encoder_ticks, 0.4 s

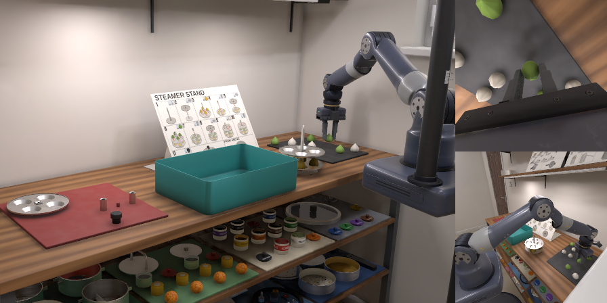R joints 13 70 44 0 66 1, 673 -137 55, 0 0 -100, -24 -97 0, 30. Torso joints 533. Base. Camera -971 1285 543, 84 -48 -26, -49 -87 3
2192,2841,2551,2048,2796,2061,30,533,0,0,2048

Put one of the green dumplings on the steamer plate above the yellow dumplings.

2121,2705,2751,2048,2737,2149,29,533,0,0,2048
